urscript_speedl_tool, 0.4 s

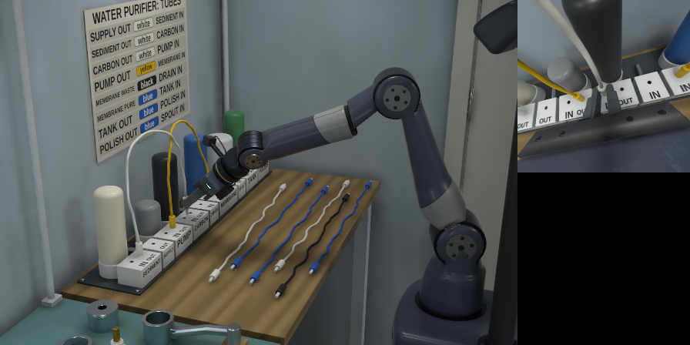R -170 628 1549, -69 67 28, 35 -3 94, 14. Base. Camera 1526, 0 34 94, 100 0 0

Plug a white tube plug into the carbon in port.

speedl(in_tool([0.004, -0.002, 0.011, 0.01, 0.06, 0.07]), a=5)
rq_move(255)
set_base([0.000, 0.000, 0.000])
